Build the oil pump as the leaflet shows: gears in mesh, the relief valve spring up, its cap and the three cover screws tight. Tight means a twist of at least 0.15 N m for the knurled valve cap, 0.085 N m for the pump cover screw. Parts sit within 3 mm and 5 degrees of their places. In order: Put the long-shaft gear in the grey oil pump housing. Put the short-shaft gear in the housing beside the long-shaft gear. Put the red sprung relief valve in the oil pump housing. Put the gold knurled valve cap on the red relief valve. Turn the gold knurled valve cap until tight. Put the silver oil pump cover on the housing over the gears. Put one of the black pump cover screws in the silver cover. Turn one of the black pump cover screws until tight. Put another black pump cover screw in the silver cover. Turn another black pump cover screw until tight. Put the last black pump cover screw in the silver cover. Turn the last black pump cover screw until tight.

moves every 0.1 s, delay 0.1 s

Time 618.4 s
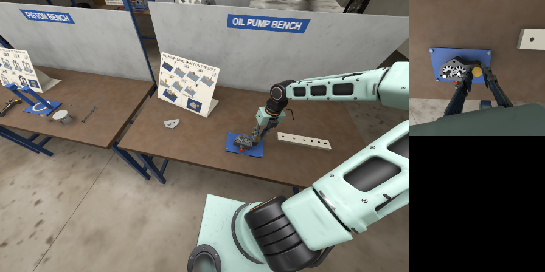C555 R575647347501600499600499506026e600529279

R500500500500511500500
R500500500500522500500
R500500500500537500500
R500500500500550500500
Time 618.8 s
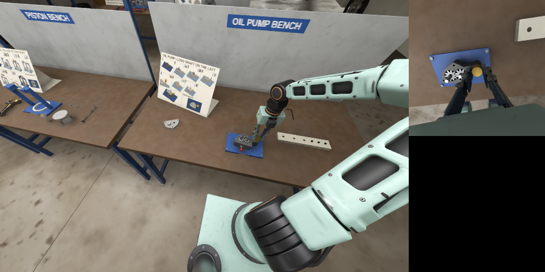C555 R575647347501600499598499482026e598527279

R499500500500555500500e481487504
R499500500500556499500
R498500500500556499500
R498500501500556499500
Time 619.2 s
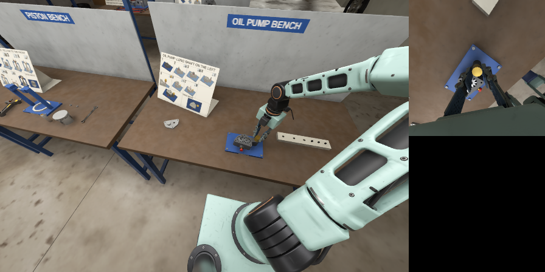C555 R575646347500600500553499415026e590521281

R498500501500556500500
R497500502500556500500
R497500502500555499500e482493506
R497500503500555499500
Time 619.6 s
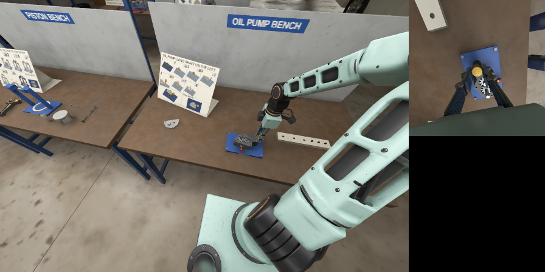C555 R575646346501600500470500405026e580516283

R497500503501556500500
R498500504501557500500
R498500504501556500500
R498500505501556499500
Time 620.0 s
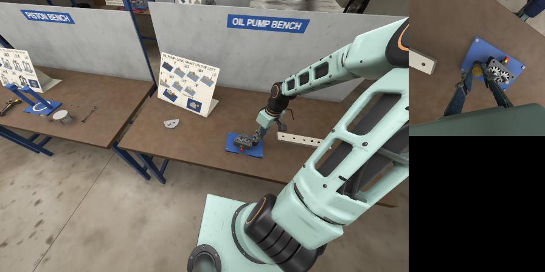C555 R575646346501600499409500460026e573514286

R499500505501556499500
R500500505502556499500
R500500505502556499500
R501500505502556499500
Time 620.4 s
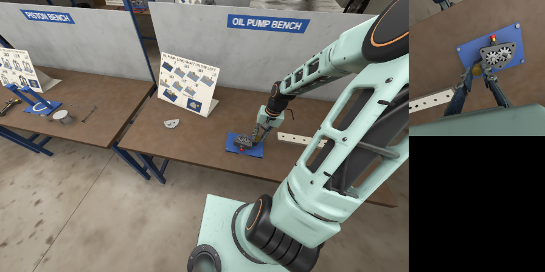C555 R575647346500600498409501542026e565512288

R501500504501556498500e486499504
R501500504501557498500
R502500504501556499500
R502500503501555499500
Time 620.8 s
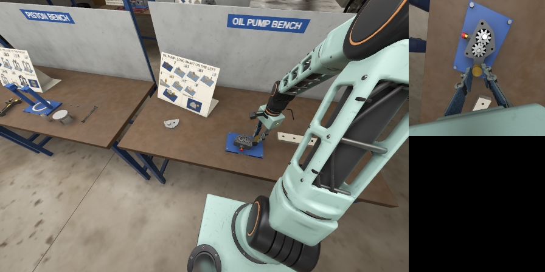C555 R574646346500600499473501596026e559512290

R502500503500556498500
R502500502500556498500
R502500502501556499500
R502500501501556499500
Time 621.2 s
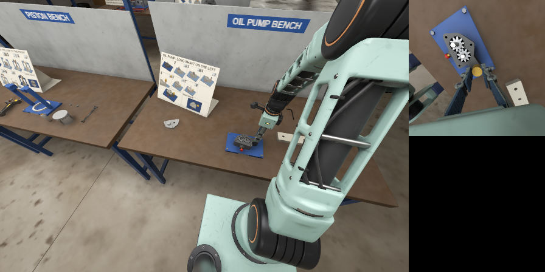C555 R574646346500600499554501584026e553512292

R502500501500557499500
R501500501500554498500e487501504
R501500500500543498500
R501499500500530499500
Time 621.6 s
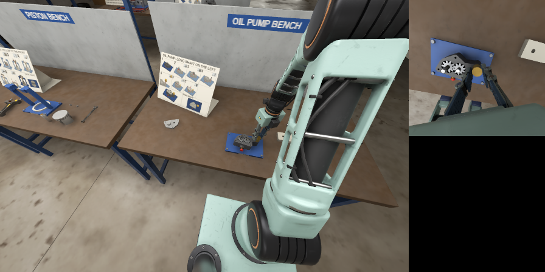C555 R574647347501600499598499518026e547512294

R501499500500517500500
hold
hold
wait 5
R500499499500501500515
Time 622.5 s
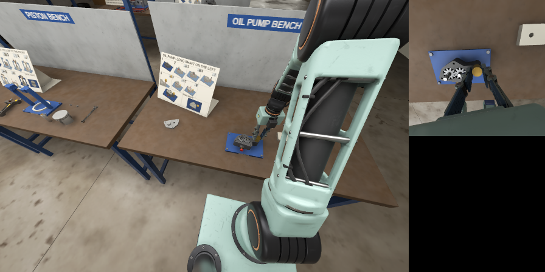C555 R575647347501600499600499499026e545512295

R500499499500501500514
R500499499500501500500
R500500500
hold
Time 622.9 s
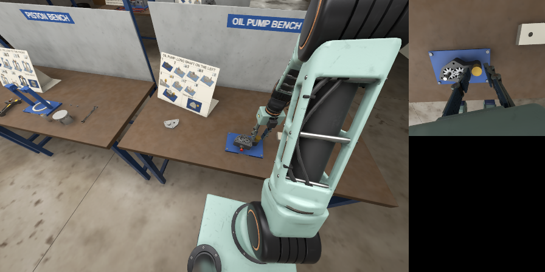C555 R575646347501600499600499498040e545512295

hold
hold
hold
R499501500
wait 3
R499490500
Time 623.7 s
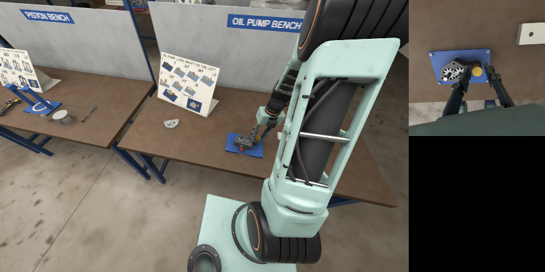C555 R575646347501600499600499497040e545512295

R497479501500499500540
R485470505500495500540
R470468509500489500540
R456477513500483500540
